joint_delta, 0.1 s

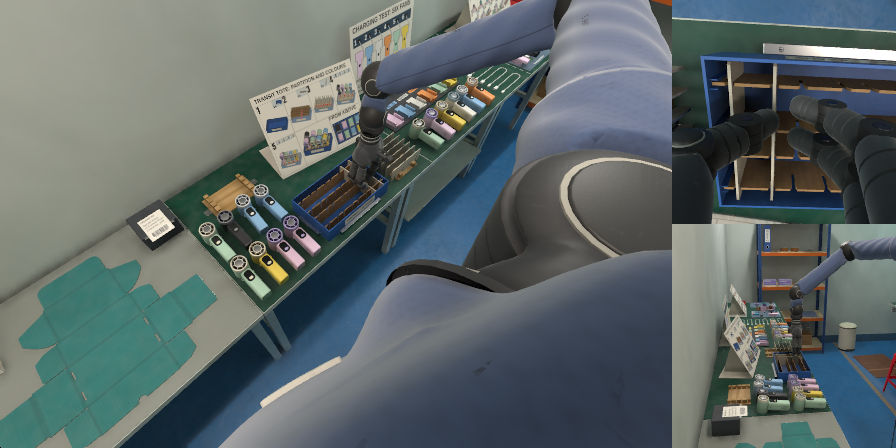R joints 86 71 -119 98 -57 -6 21, 611 -603 893, 0 1 -100, -9 100 1, 8, tips 0 -16 176, 15 14 178, -15 14 178. Torso joints 918. Base. Camera 112 -56 1721, 42 -35 -83, -64 -77 0

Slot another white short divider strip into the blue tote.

R527516504478482544558499t500501500i500499500m500500500 B500500500
